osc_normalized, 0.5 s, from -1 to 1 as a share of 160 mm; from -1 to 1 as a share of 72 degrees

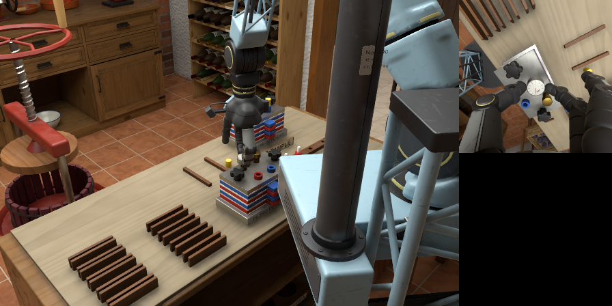R 531 251 175, 0 0 -100, 99 11 0, 35, tips 0 -30 176, 30 96 175, 0 29 178, -30 95 176. Base. Camera -529 393 810, 86 -8 -51, -10 -99 -1

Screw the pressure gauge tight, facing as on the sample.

[-0.001, -0.004, 0.008, -0.001, 0.002, 0.599, 0.43, 0.000, -0.024, 0.001, 0.000, 0.052, -0.024, 0.000, 0.028, 0.002, 0.000, 0.056, -0.028, 0.000, 0.000, 0.000]
